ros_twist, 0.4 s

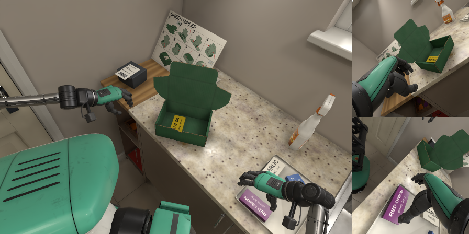R 282 -473 978, 7 -2 -100, 56 83 2, 96, tips 15 -17 120, 21 111 121, 4 111 122, -12 112 119, -28 107 100. L 491 61 1079, 29 -25 -92, -67 64 -38, 37, tips 15 -21 124, 21 -73 126, 3 -72 126, -13 -73 121, -27 -76 110. Base. Camera -49 -207 1708, 65 7 -76, 17 -98 5

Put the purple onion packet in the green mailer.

right_twist: {linear: {x: -0.038, y: -0.015, z: -0.017}, angular: {x: 0.00, y: 0.00, z: 0.00}}
right_gripper: {position: 0.096}
right_thumb: {thumb_x: 0.000, thumb_y: 0.000, thumb_z: 0.000}
right_index: {index_x: 0.000, index_y: 0.000, index_z: 0.000}
right_middle: {middle_x: 0.000, middle_y: 0.000, middle_z: 0.000}
right_ring: {ring_x: 0.000, ring_y: 0.000, ring_z: 0.000}
right_little: {little_x: 0.000, little_y: 0.000, little_z: 0.000}
left_twist: {linear: {x: 0.000, y: 0.000, z: 0.000}, angular: {x: 0.00, y: 0.00, z: 0.00}}
left_gripper: {position: 0.037}
left_thumb: {thumb_x: 0.000, thumb_y: 0.000, thumb_z: 0.000}
left_index: {index_x: 0.000, index_y: 0.000, index_z: 0.000}
left_middle: {middle_x: 0.000, middle_y: 0.000, middle_z: 0.000}
left_ring: {ring_x: 0.000, ring_y: 0.000, ring_z: 0.000}
left_little: {little_x: 0.000, little_y: 0.000, little_z: 0.000}
cmd_vel: {linear: {x: 0.000, y: 0.000}, angular: {z: 0.000}}
